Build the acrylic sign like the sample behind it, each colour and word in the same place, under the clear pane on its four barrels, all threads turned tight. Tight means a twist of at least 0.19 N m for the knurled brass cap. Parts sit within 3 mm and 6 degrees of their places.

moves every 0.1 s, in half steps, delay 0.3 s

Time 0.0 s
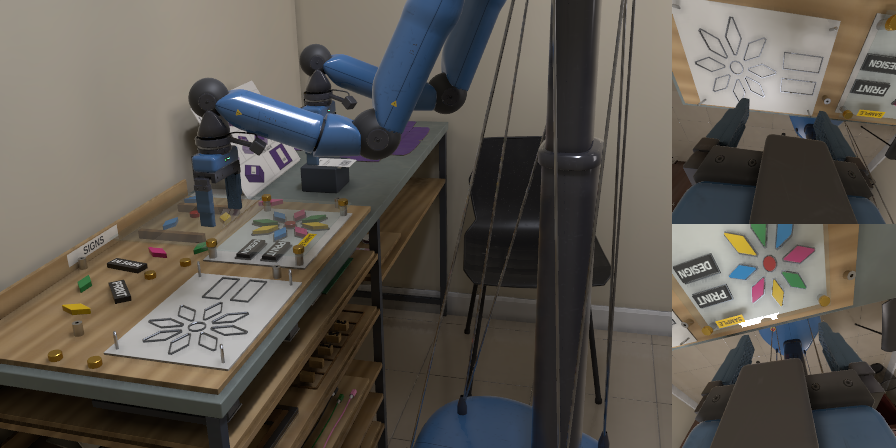C521 R488630709500600500538500593094e564596716 L441630613500600500538500593094e517594617

hold
R500496500499500502500 L500496500501500502500
R500492500500500508500 L500492500499500504500
R498484501500500508500 L501484502500500506500
R492474500498500507500 L497474505502500508500
R468468505496498507500 L481466520506498507500
R436466509497498509500 L458464542513494509500
R403466512495498512500 L435464563519490509500
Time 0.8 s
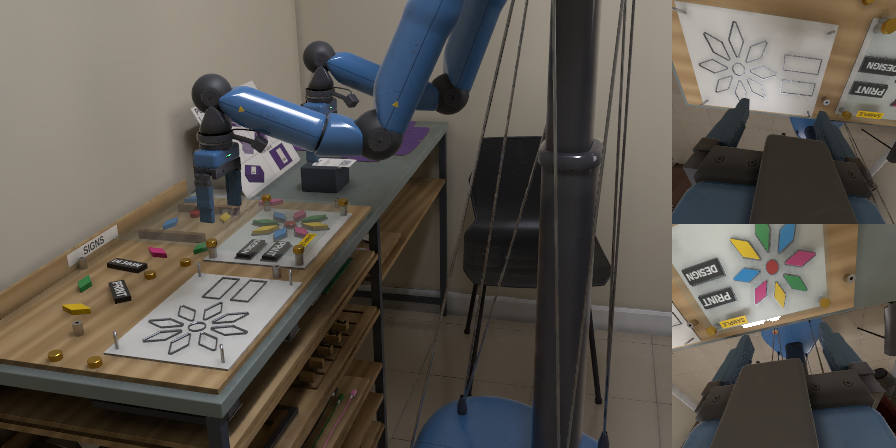C521 R488628709495600500538502593094e565596716 L440628614496600500538501593094e518594617

R384466516493496512500 L419466579524488510500
R374466517492496515500 L411464587526488511500
R372464518493496519500 L412462591527488515500
R380464517494496521500 L419462585525490515500
R394464515494496521500 L429462576525490513500
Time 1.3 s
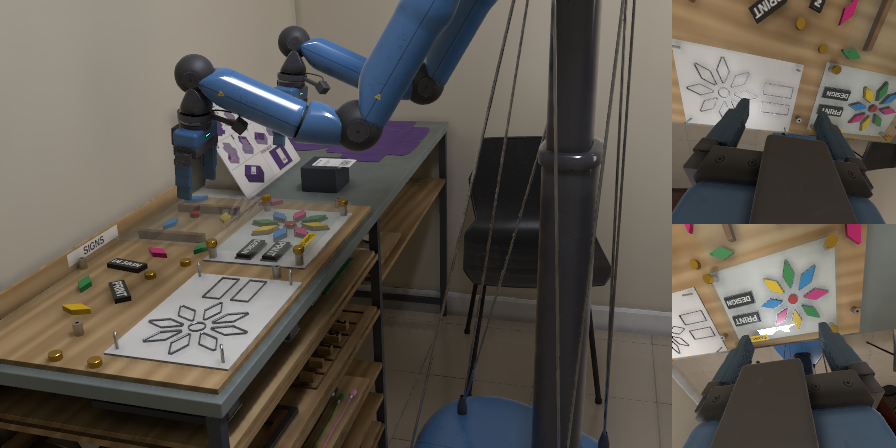C521 R465618711485599494535511593094e551590717 L425618629487598515531489595094e509589619

R422470511494498516500 L448470555518492511500
R456480505 L471482529511496507500
R482492501499500504500 L489492512505498503500
R494496500
L500498500
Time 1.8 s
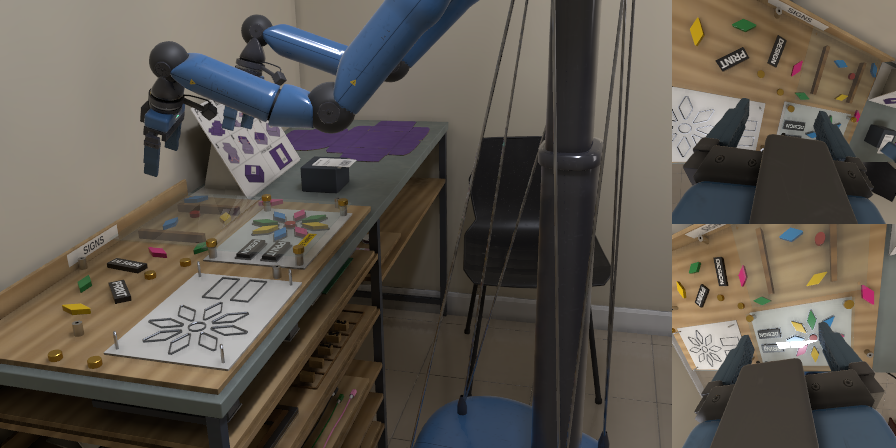C521 R437610715471595488530521593094e532576720 L406609648475591532525474593094e497581623

hold
hold
B502497499
B507490497
B514480494
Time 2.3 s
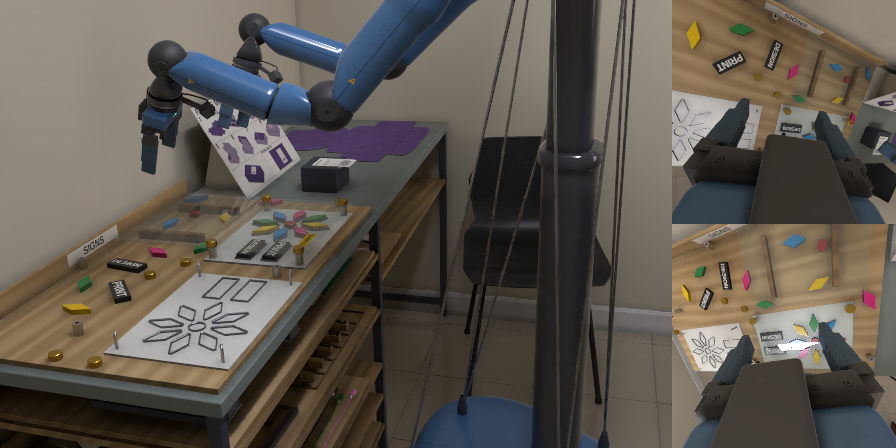C521 R435609715470595488529521593094e530574720 L405609649474590534524473593094e496580623

B520472491
B524466489
B525463488
B525464489
B522469491
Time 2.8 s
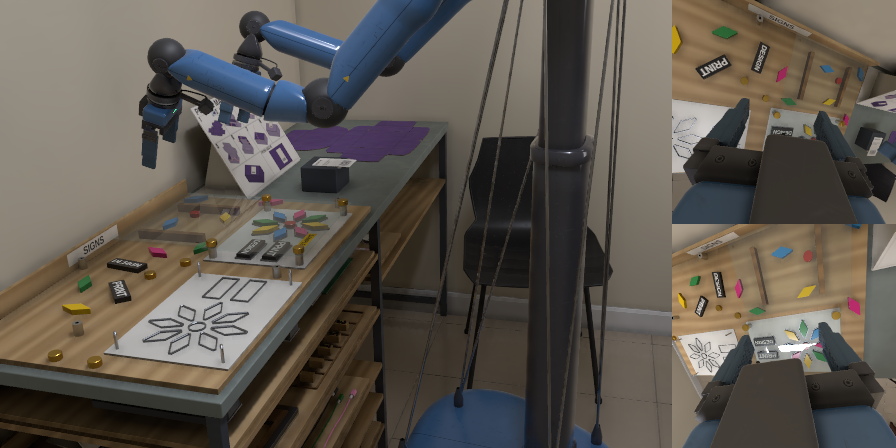C521 R434609728469595489531521593094e529574730 L402608663474590535526472592094e493580634

B517476493
B510484495
hold
hold
hold
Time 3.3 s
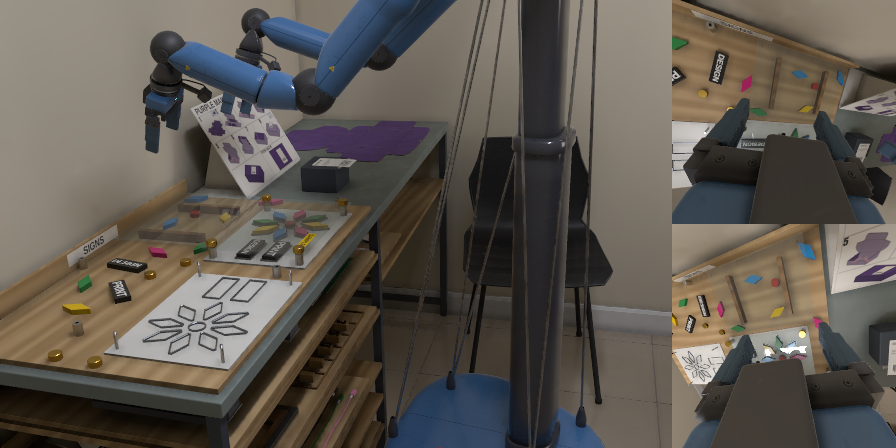C521 R432610757469595489535522591094e528574754 L398609693476591534530473592094e488580659

hold
hold
hold
hold
hold
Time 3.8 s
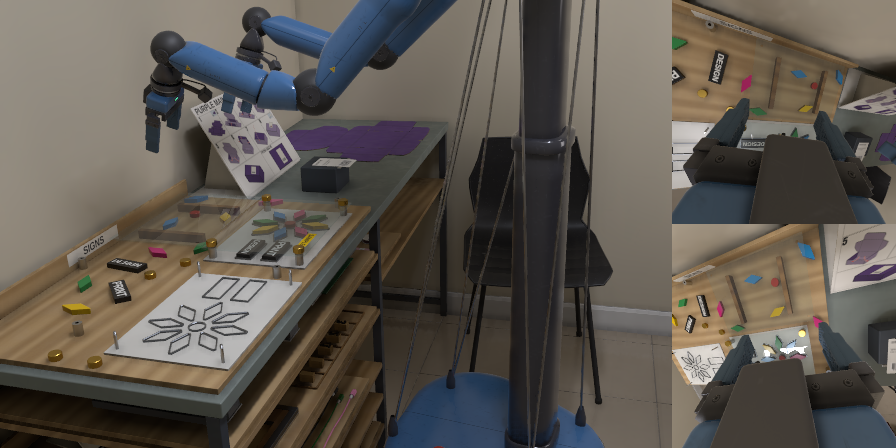C521 R433609755469595490535521591094e528574756 L398609691476590535530472591094e488580661

hold
hold
hold
R500506500e500506500 L500506500e500506500
R501518502e500518500 L501516502e500518500
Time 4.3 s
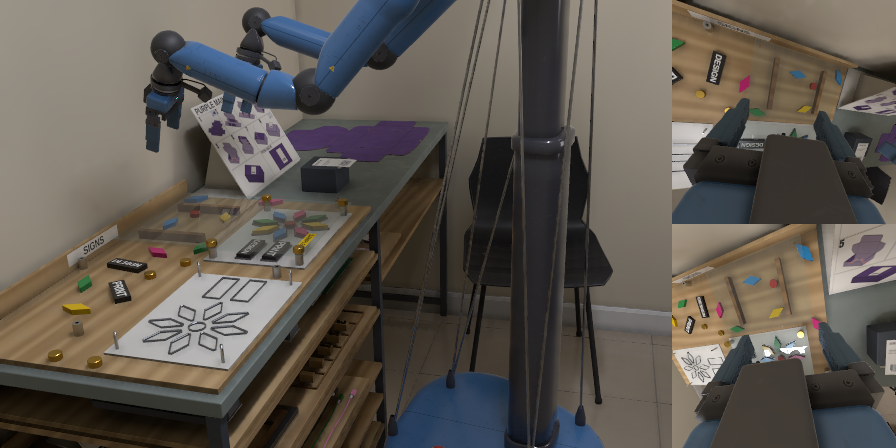C521 R432609757469595490535521591094e528574756 L398609693476590535530473591094e488580661

R501530502e500530500 L501528502e500530500
R501538502e500538500 L501538502e500538500
R500546500e502542499 L500548500e502542499
R499548498e502542499 L499550498e502542499
R499544498e500542500 L499544498e502542499
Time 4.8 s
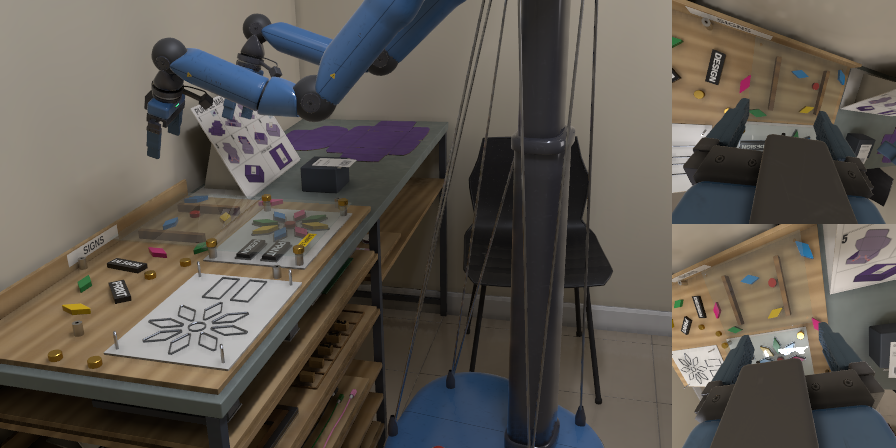C521 R433614757469595490535521591094e528578756 L398613693476590535530473591094e488584661

R502542499e500542500 L500542500e500542500
R502542501e500542500 L501540502e500542500
R501542502e500542500 L502540501e500542500
R500540500e500540500 L502540499e500542500
R500536500e500540500 L500538500e500540500
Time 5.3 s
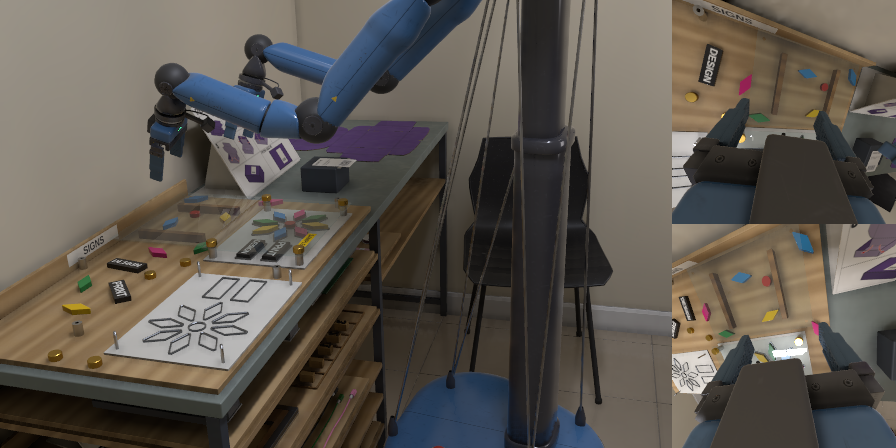C521 R433627756469595490535521591094e528590756 L398627692476590535530473591094e488596661

R500536500e500540500 L499536498e498540501
R500540500e500542500 L500540500e500542500
R502542499e500542500 L500542500e500542500
R502542499e500542500 L500542500e500542500
R500540500e500542500 L500540500e500542500
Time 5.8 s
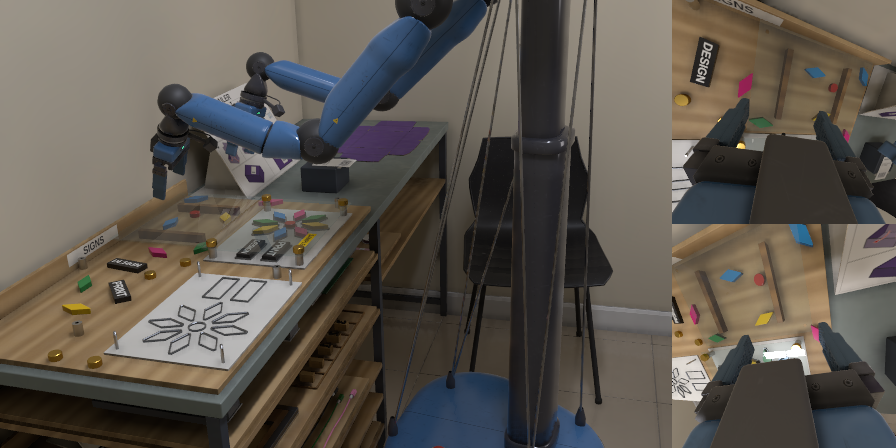C521 R432639757469595490535521591094e528601756 L398638692476590535530473591094e488607661

R500540500e500542500 L502540499e500542500
R500536500e500540500 L502534499e500540500
R502526499e498538501 L500526500e496538501
R500512500e498524501 L500514500e496524501
R500504500
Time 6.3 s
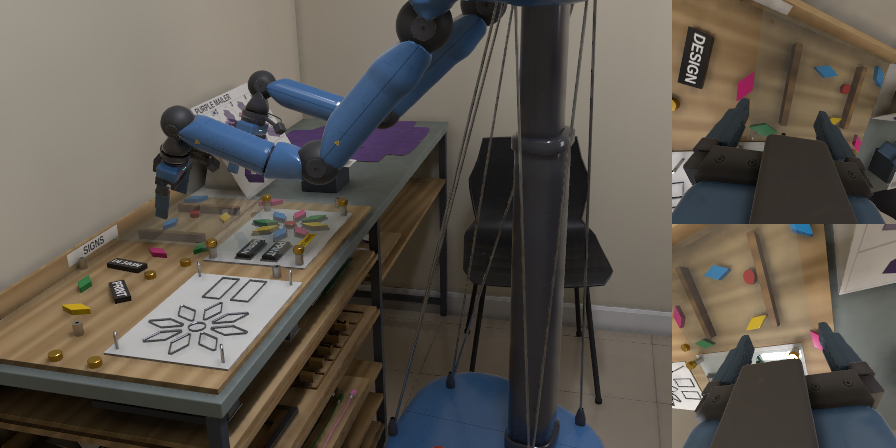C521 R432650757469595490535521591094e528613756 L398650692476590535530473591094e488619661

hold
hold
hold
hold
R489500503499500502500 L501502502
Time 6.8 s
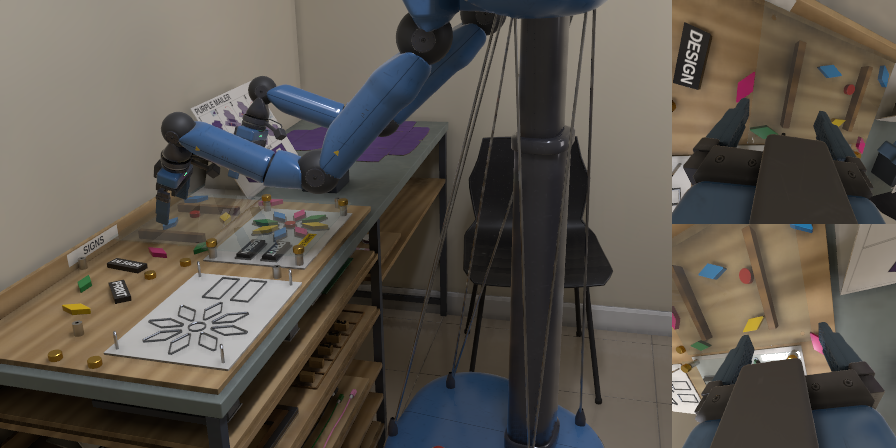C521 R432653757469595490535521591094e528618756 L398652692476590535530473591094e487624661

R471500507499500504500 L502504501
R446506514499498511500 L503516503
R426514518496496516500 L503528503
R436532515495498512500 L503538503
R459542510498500509500 L501542502
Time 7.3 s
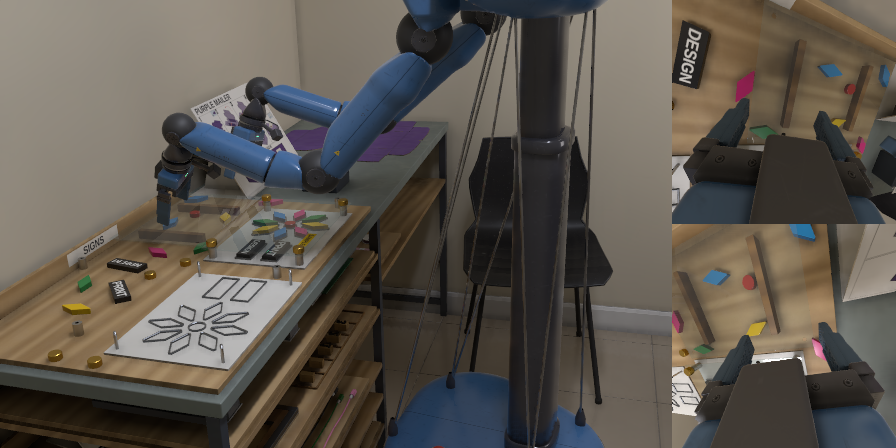C521 R428653757467594489534523591094e526616757 L398653693476590535530473591094e488624661

R483536505 L500532500
R496522501 L502516499
R500508500 L502504499
hold
hold
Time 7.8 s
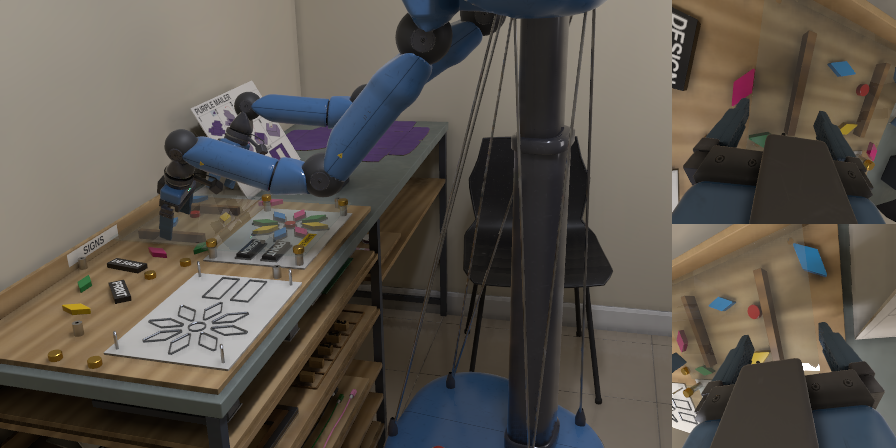C521 R416662760460591487531527591094e519608759 L398662693476590535530473591094e490626661

hold
R500514500 L500512500500502500500
R502524499500498500500 L502522499
R502524499 L502524499
R500522500 L500522500
R500514500 L500516500
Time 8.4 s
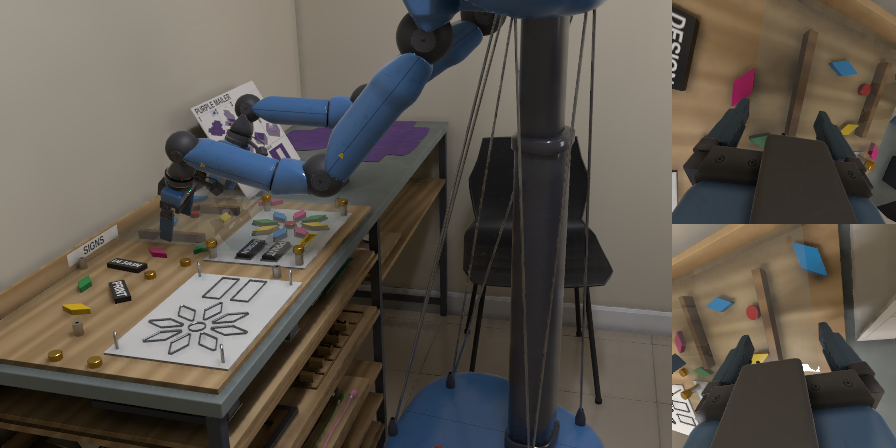C521 R416664760459590487531527591094e519608759 L399664693476590535530473591094e490626661

R499508498 L501506502
R498502494 L504502505
R497500489 L505500511
R496500487 L504500513
R496500487 L504498513
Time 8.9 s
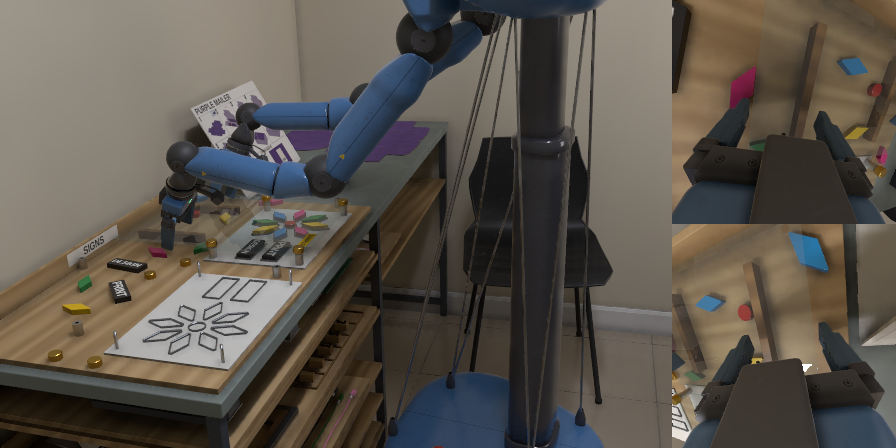C521 R416669760459590486530527591094e519607759 L399669693476590535531473591094e491627661

R496498487498500501500 L504498513
hold
R498498486
L506498513
hold
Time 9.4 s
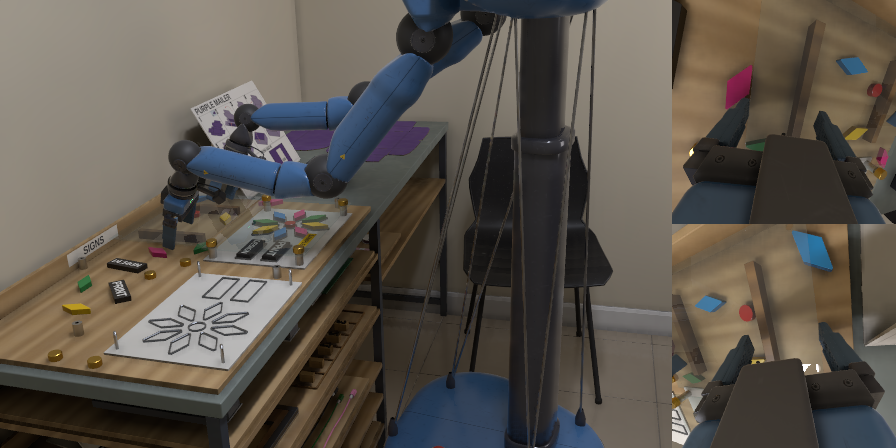C521 R415669759460591488531526592094e518606758 L399669695476591534530474592094e492627662

R497498484 L507498515
R497498482 L507498517
R496496480
L505498517
hold
hold
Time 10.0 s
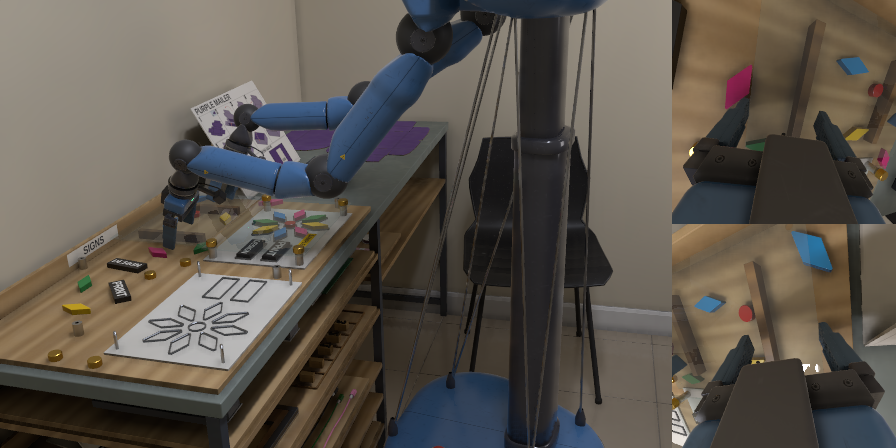C521 R415669759460591488531525592094e518606758 L399669695475591533530475592094e492627662

R496492480 L507492517
R496484480 L507486517
R497470482 L505474517
R497460482 L505462517
R498458480 L507458517
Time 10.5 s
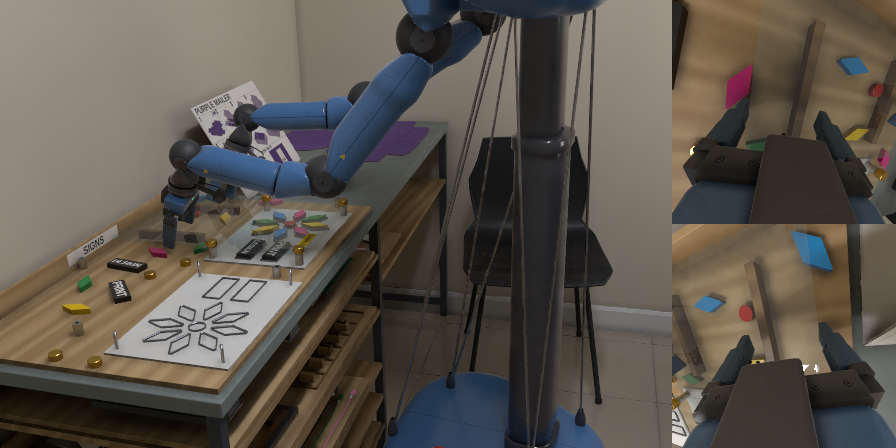C521 R415669759460591489531525592094e518606758 L399668695475591533530475592094e492627662

R502460479 L511462516
R515472473 L523472508
R529484464 L540484501
R548490457 L558492493
R562492450 L571496487
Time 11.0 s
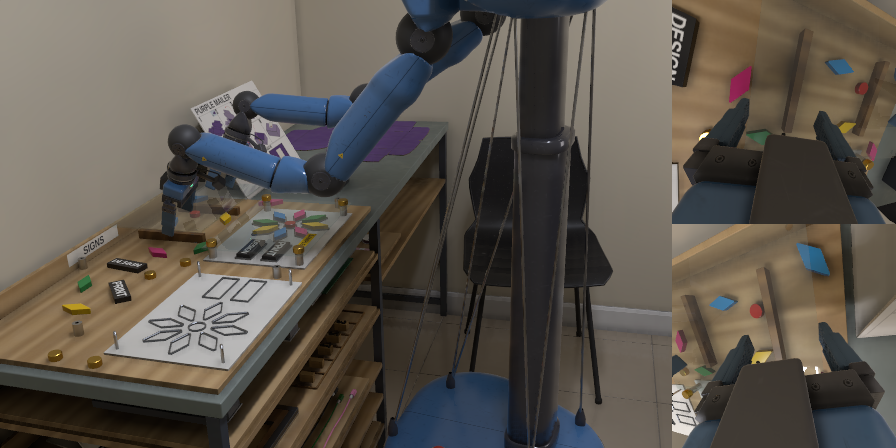C521 R416660759460591489531525592094e519608758 L400660694475591533530475592094e491626662

R571496445 L580496482
R573496443 L582496480
R571496443 L582498480
R571496445 L582500482
R573496445 L582500482
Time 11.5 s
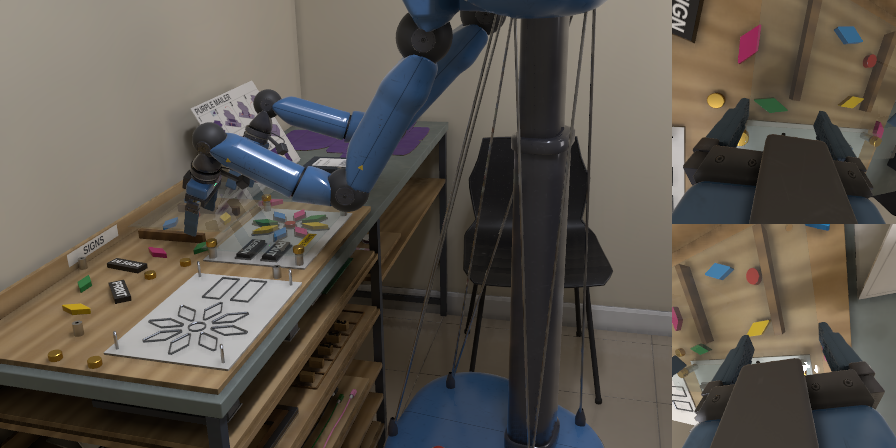C521 R432659751460591489531525592094e532622754 L416658687475591532530475592094e503634659

R573496445 L582498482
R573496443 L582498480
R571496443 L582498480
R571496443 L582500480
R571496445 L580500482
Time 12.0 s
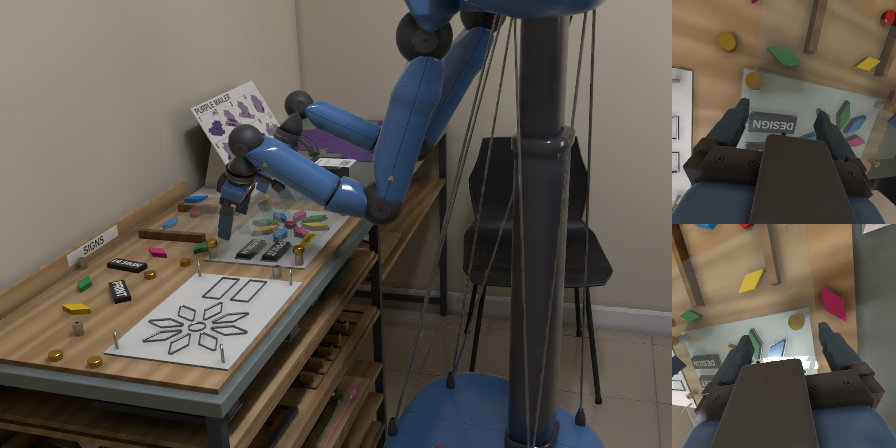C521 R453659742460591489531525592094e549634750 L437658677475591532530475592094e521642655

R562496450 L571500487
R551496455 L560500492
R531496464 L542500500508502498500
R514498471 L525502507
R501504477 L512508513
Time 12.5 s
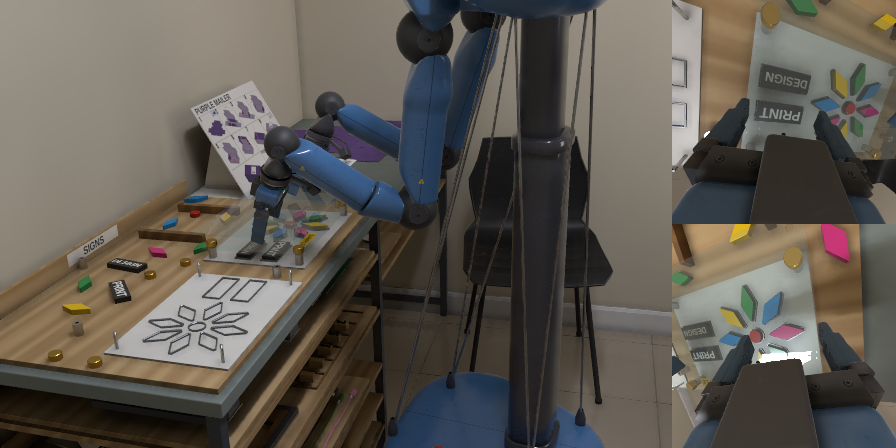C521 R472659733460591490531524592094e565641748 L456658669475591532530476592094e539645653

R496508480 L507512517
R496506480 L507510517
R496500480 L507506517
L507504517
R496496480
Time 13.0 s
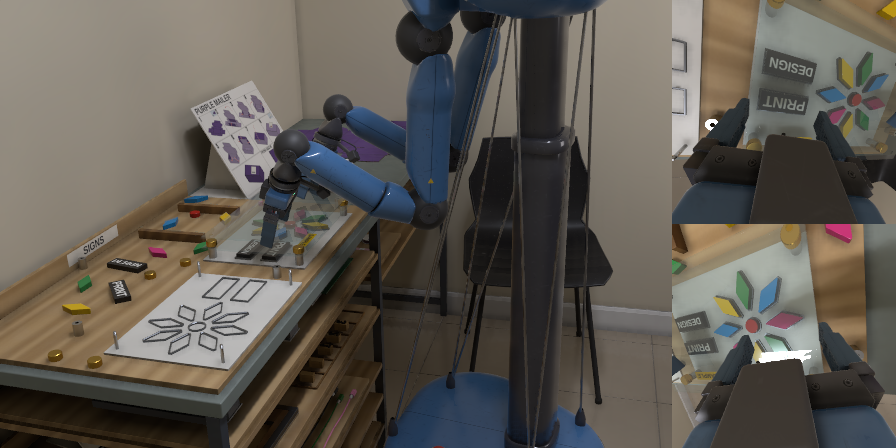C521 R476661731461591490531524592094e570642747 L460660667475591532529476592094e544645653

hold
hold
R494498479 L507504515
R493502477493496504500 L506508513
R493504477 L506508513
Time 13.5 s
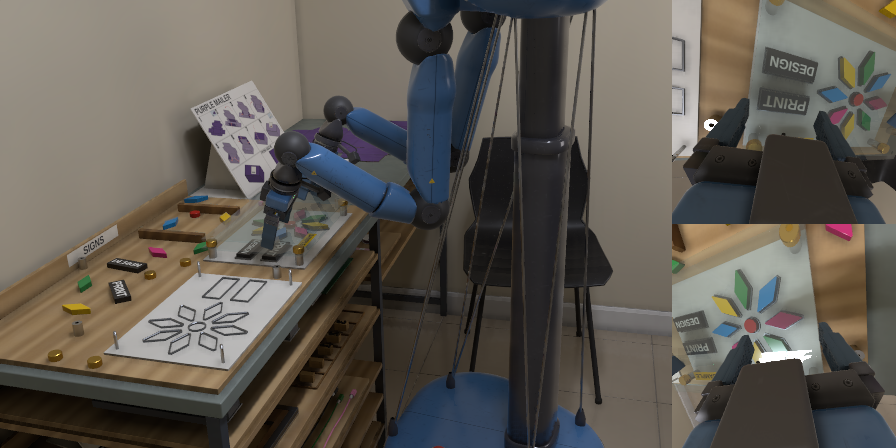C521 R476661731461591489531524592094e571642748 L460661667475591532529476592094e545645653

R496502480 L506504513
R498500488 L502502508
R501498498 L500500500
R504498505 L498498494
R505496511 L497496489
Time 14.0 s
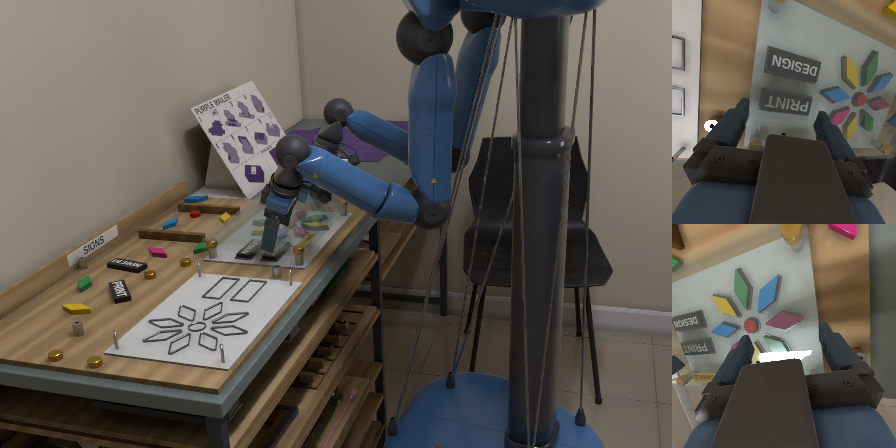C521 R476663731460591489530524592094e571643748 L460662666475591533529475592094e546645653

R505486509 L497490490502500501500
R503472503 L499478498501500504500
R502444506 L501466504500500506500
R509424516500502500500 L507460515499504504500
R524428545505506503500 L518474540495512504500
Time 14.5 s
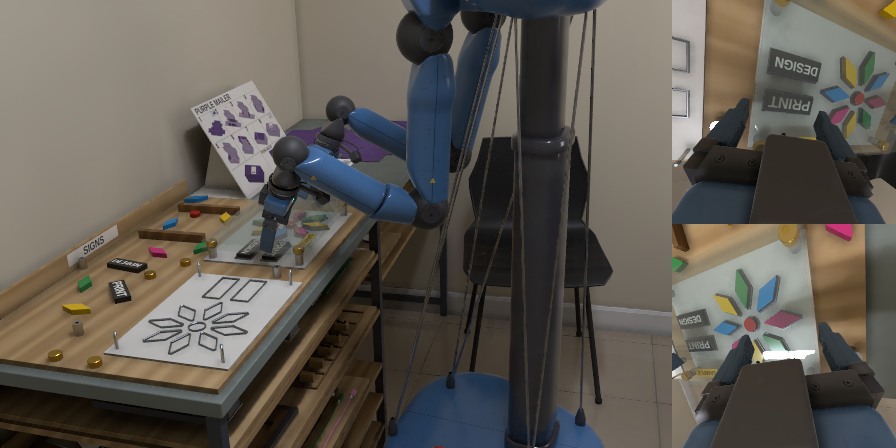C521 R477661732459590486529527592094e572643748 L460661664475590536530472591094e545645653

R542448577508510506500 L529490571489522505460
R555472600511512507500 L543498596487532506460
R561492613514512506500 L550498612486538508460
R565500618518514503500 L552498618488540510460
R565502618516516499500 L550498617490540509460
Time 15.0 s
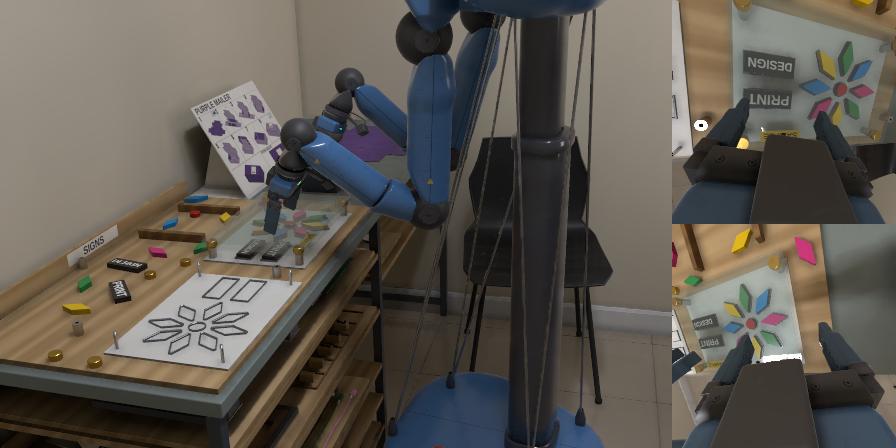C521 R483644745456589492533525591094e570642750 L464655676475591533543479588094e545645653

R562502617518516497500 L550500617490542509469
R563502619520516496500 L550500619492542509500
R563502621519514494500 L551500621493542506500
R563500621517514493500 L551500621493542504500
R565500620517516493500 L550500619491542505500
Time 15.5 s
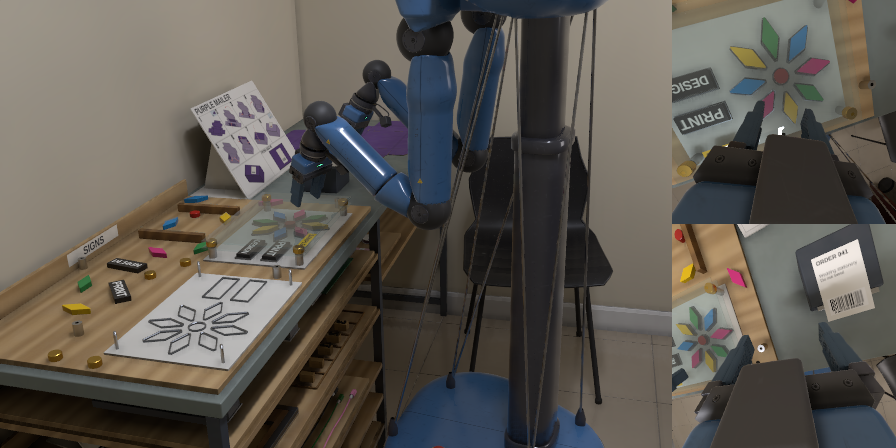C521 R500644777455588511545512589094e583645753 L478655708479593531574494567052e546645653

R565502618516516491500 L550504617490542503500
R563502619513516488500 L544518606489538499500
R563500621509514487500 L538532591489532497500
R563500621509514489500 L524544560486522496500
R563502619510514491500 L511550530485512492500
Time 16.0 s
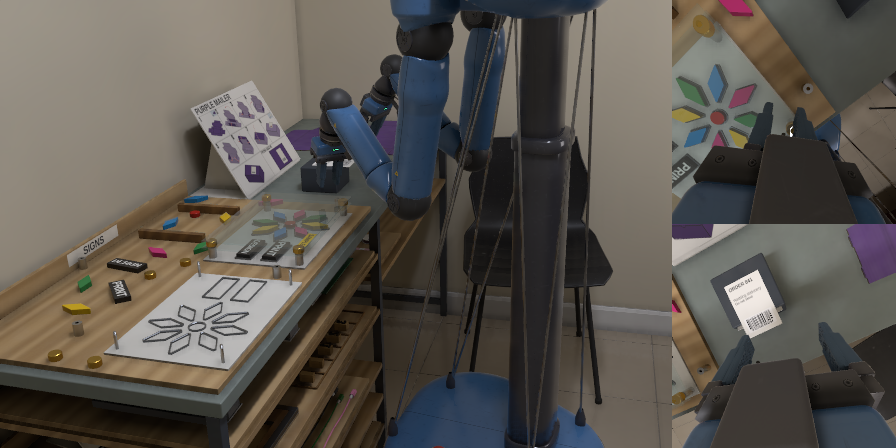C521 R517644810463588529557496582094e587645754 L491655740487595529594502534032e537644665

R559500607508512493500 L503538510488504493500
R553498595510510497500 L500520500492502494500
R536500564510508499500 L499508498495500497500
R519500536
L500498500500500500500
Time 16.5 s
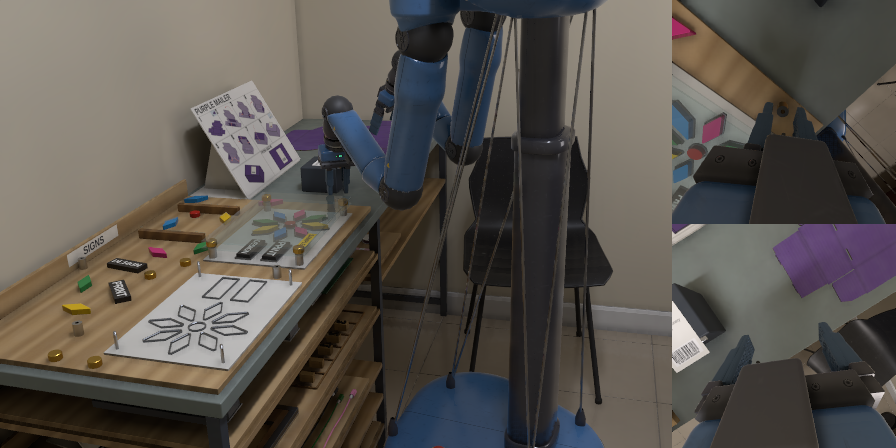C521 R533644841474588539565486574094e582643765 L496666752495598518598501520032e533641676

R501500504
hold
hold
L499514498
L499526498
L499528498
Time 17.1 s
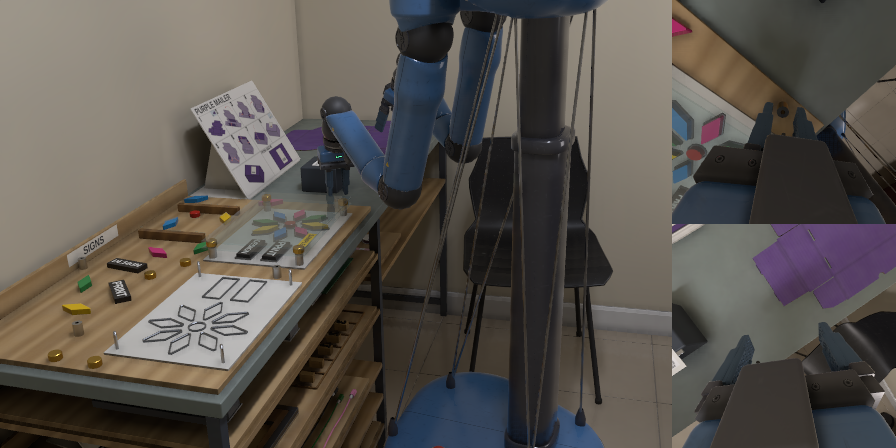C521 R537644848475587543567483572094e582643768 L496667752496598517598500520032e532641677

L500524500
L500516500
L500508500500500500481
hold
hold
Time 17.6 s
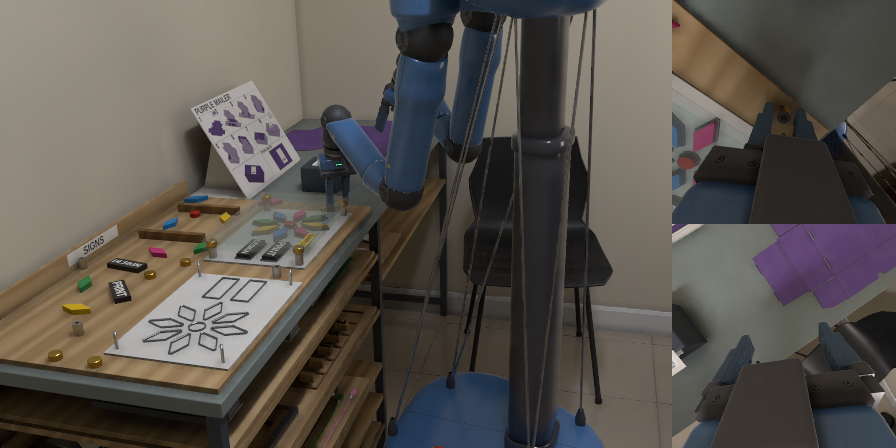C521 R537644848475587543567483572094e582643768 L496672751496599517598500520032e533642675

hold
hold
hold
L502498499500500500493
L502488499502500501504
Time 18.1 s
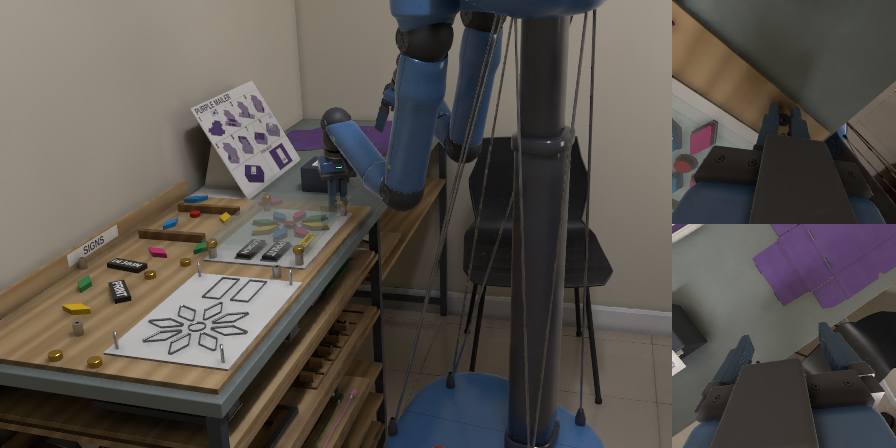C521 R537644848475587543567483572094e582643768 L496674751497599517598500520018e534642675

L499472498507500504500
L498444492514500506500
L496424480517500509500
L488434452516500510500
L478456419513498509500
L472480392509498510500
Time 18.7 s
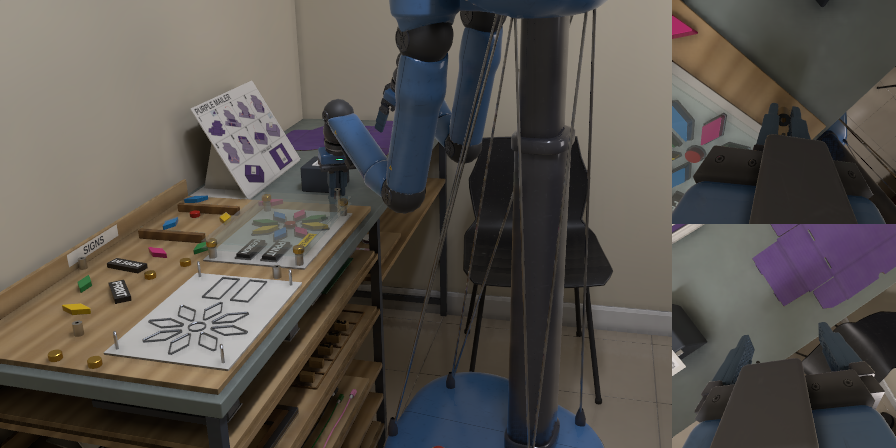C521 R537644848475587543567483572094e582643768 L495665750493597524598502520018e534642673

L467494376505498511500
L465500370503498511500
L465502370502498512500
L465502370498498515500
L464502373496496516500
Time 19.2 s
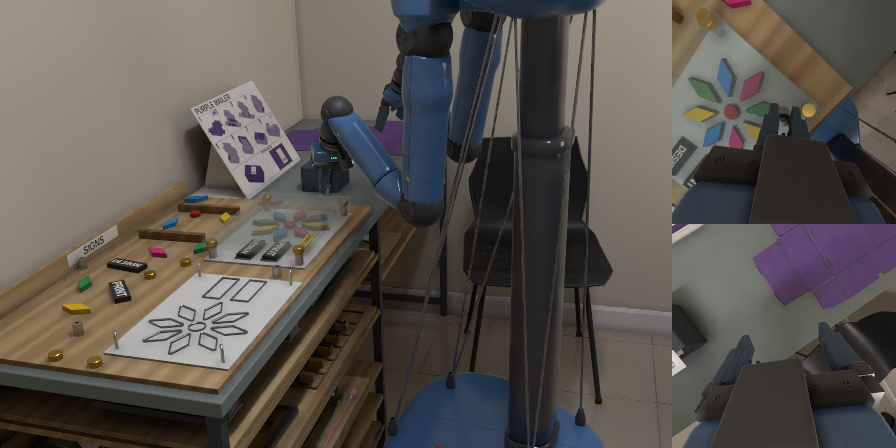C521 R537644848475587543567483572094e582643768 L489656724483593534597509522018e542645657

L460502374493496517500
L454502374491496517500
L444502375488494516500
L435502375484494515500
L438502368481494512500
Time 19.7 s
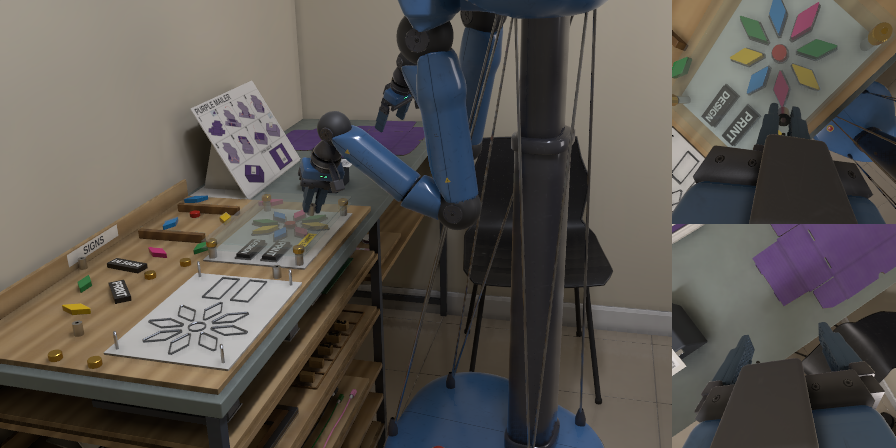C521 R537644848475587543567483572094e582643768 L479656689470590532594523523018e561643647

L448502361480494510500
L462502359481494506500
L473502362480494502500
L485500365479496500500
L493500371482496497500
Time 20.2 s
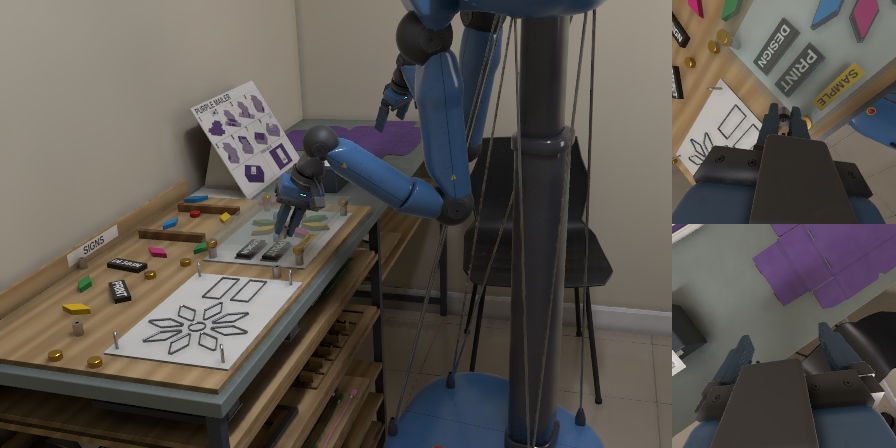C521 R537644848475587543567483572094e582643768 L465656653458589517590537523018e559644655

L489502372484496494500
L478502371485496492500
L472500371489498491500
L467500368492498488500
L465500369496498487500
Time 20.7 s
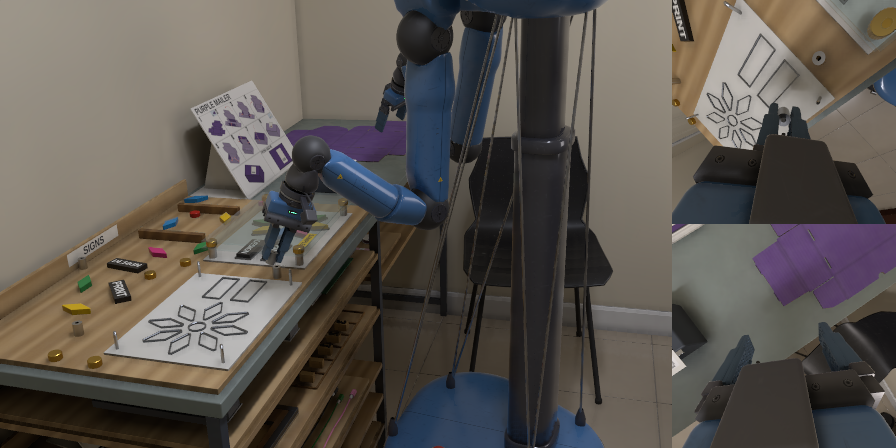C521 R537644848475587543567483572094e582643768 L461657617460592502590539520018e545645653

L463500369499500484500
L463500369503500482500
L463498371507500481500
L469500382511502480500
L472502393513502480500
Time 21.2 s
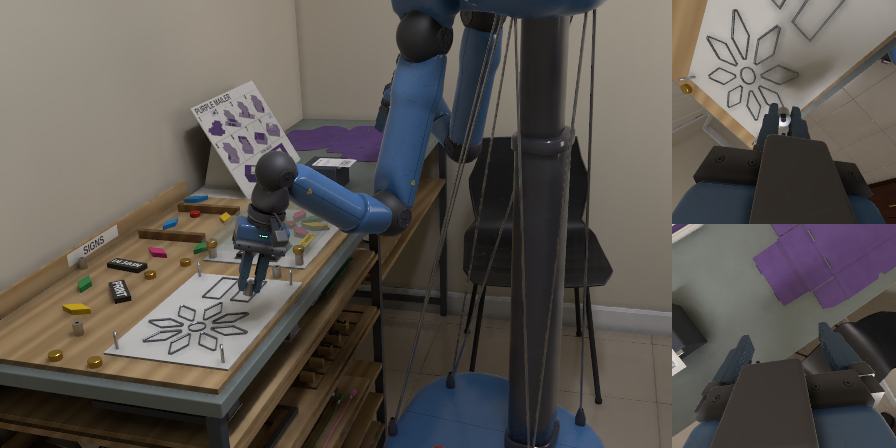C521 R537644848475587543567483572094e582643768 L453657582472596498594528520018e523640633

L476508413515502479500
L482520439517502480500
L490522466512500486500
L497516489508500491500
L500508500
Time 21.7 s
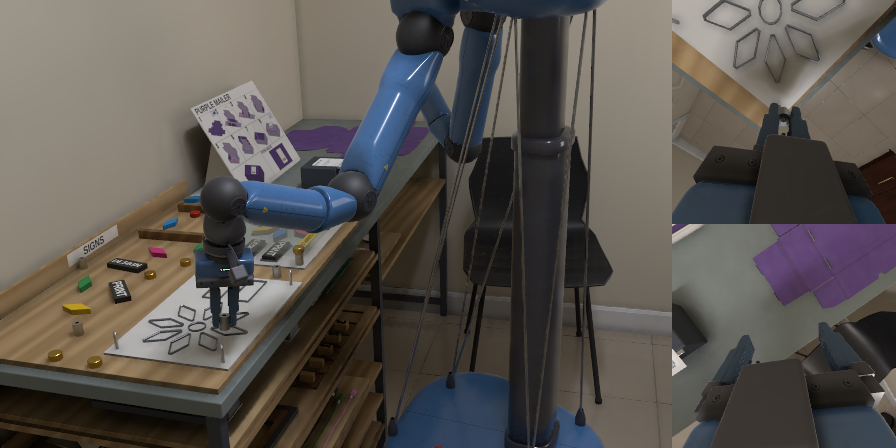C521 R537644848475587543567483572094e582643768 L446659554491599512598507520018e504621607

L501502502
L500500500499500498500
hold
hold
L498502501
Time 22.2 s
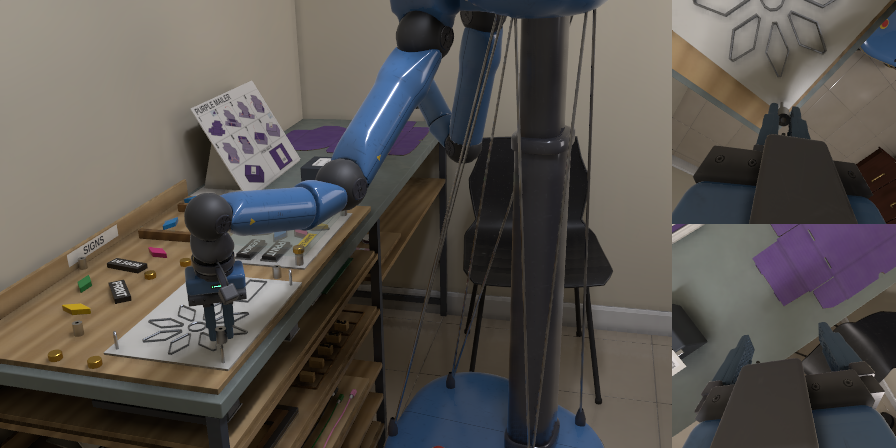C521 R537644848475587543567483572094e582643768 L445662551496598517598500520018e500613601

L498506501
L500510500
L499512498
L500510500
hold
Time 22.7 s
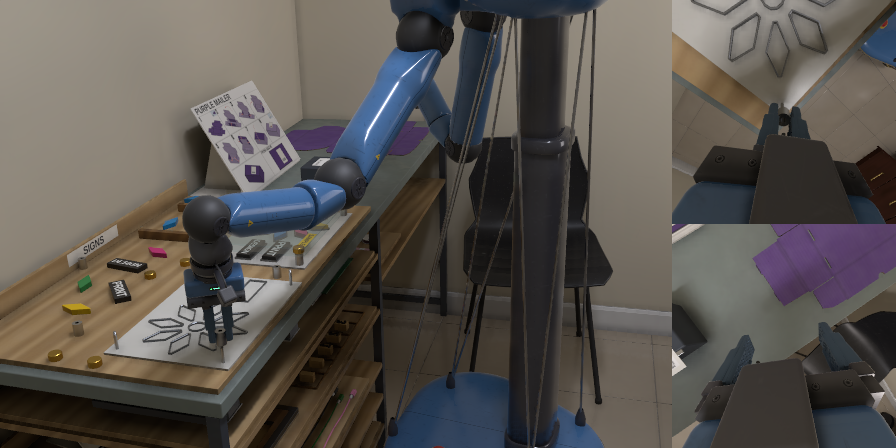C521 R537644848475587543567483572094e582643768 L445663551497599517598500520018e499612601

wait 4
L500498500
hold
hold
L500500500
L500510500
L500522500
L500528500
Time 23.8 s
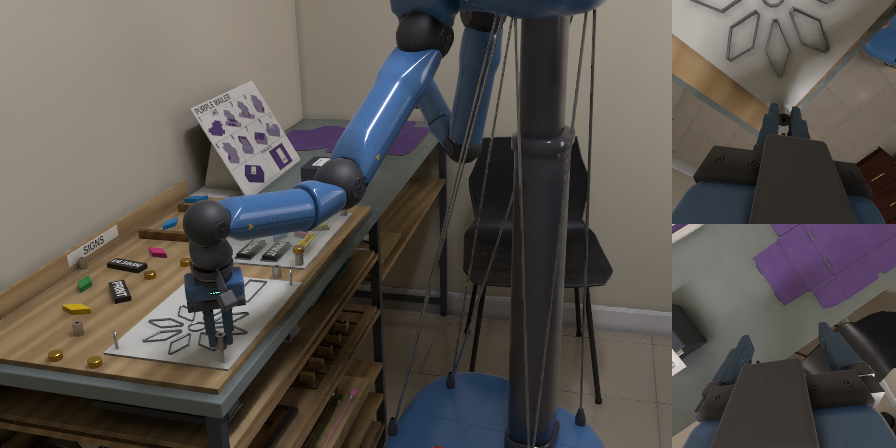C521 R537644848475587543567483572094e582643768 L445665551497599517598500520018e499613601

L501526502
L500520500
L500512500500500500510
L502504499500500500508
hold
